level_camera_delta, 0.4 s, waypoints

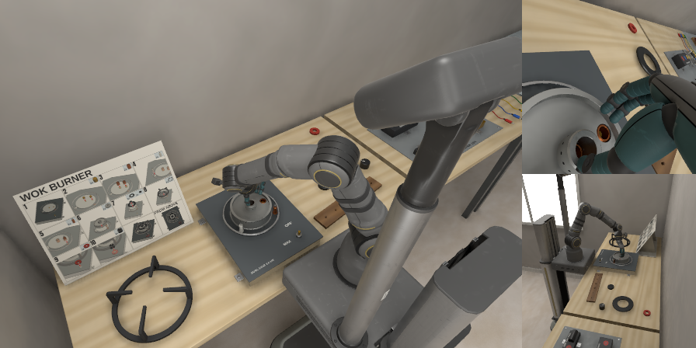R -30 827 723, 0 100 1, 53 0 85, 48, tips 12 9 105, 20 69 105, 5 69 106. Base. Camera 938, 0 71 71, 100 1 0

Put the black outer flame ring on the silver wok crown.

R607510628501476500501t500501500i500501500m501500500 B500500500
